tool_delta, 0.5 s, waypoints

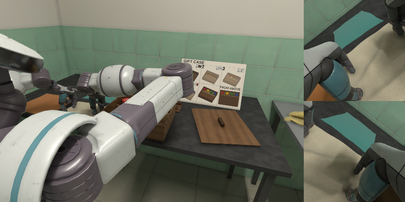R -296 534 952, 0 100 1, 23 -1 97, 27, tips 21 25 153, 22 91 155, 9 54 93. L -486 534 997, 0 100 1, -38 1 -92, 27, tips 21 -25 153, 22 -91 154, 8 -54 93. Base. Camera 1334, 1 43 90, 100 -3 0

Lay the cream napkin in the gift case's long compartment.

R500500501500500500478t501517497i502483497m500499496 L500500502500500500475t502480496i503518496m500501496 B500500500
